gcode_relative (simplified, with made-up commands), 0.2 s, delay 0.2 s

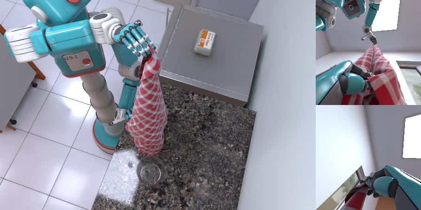R 322 208 1666, 86 49 -12, 10 8 99, 0, tips 9 39 79, 16 33 83, 3 28 82, -8 28 81, -18 30 72. L 331 143 1232, 85 21 48, 52 -24 -82, 0, tips 10 -24 84, 15 -32 83, 2 -30 84, -8 -29 80, -17 -30 72. Camera 614 129 2122, -34 12 -93, 27 96 3

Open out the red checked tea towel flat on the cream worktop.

G4 P0
